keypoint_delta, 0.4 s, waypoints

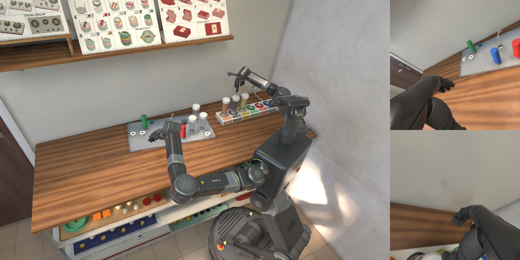R 373 1012 1600, 0 100 -1, 10 1 99, 62, tips 15 8 124, 24 86 126, 6 86 126, -10 40 66, -22 39 59. L -140 952 913, -1 100 0, 71 0 -71, 96, tips 15 12 123, 21 -106 124, 4 -106 125, -13 -107 122, -28 -104 102. Base. Camera 2064, 3 68 74, 100 -4 0

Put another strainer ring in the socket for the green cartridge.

R491498497501501498503499506t500500500i500501500m500500500r500500500l500500500 L491504498502500500502500500 B536581553
